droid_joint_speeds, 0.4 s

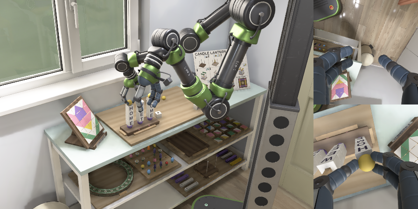R joints -19 42 35 -14 -107 -24, 625 -48 209, 10 8 -99, 72 68 13, 18, tips 0 -18 144, 12 16 146, -12 17 145. L joints 30 9 140 -25 -110 -159, 386 450 498, 6 4 -100, 39 92 6, 43, tips 0 30 146, 12 -30 146, -12 -29 146. Torso joints 824. Base. Camera 104 1421 1075, 21 -84 -49, -96 -26 3

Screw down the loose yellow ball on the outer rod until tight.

[0.14, -0.13, 0.24, 1.14, 0.12, 2.14, 0.98, 0.000, -0.003, 0.003, 0.000, 0.000, 0.000, 0.000, 0.002, 0.000, 0.00, 0.00, 0.00, 0.00, 0.00, 0.00, 0.66, 0.000, 0.000, 0.000, 0.000, 0.000, 0.000, 0.000, 0.000, 0.000, 0.000, 0.000, 0.000, 0.000]
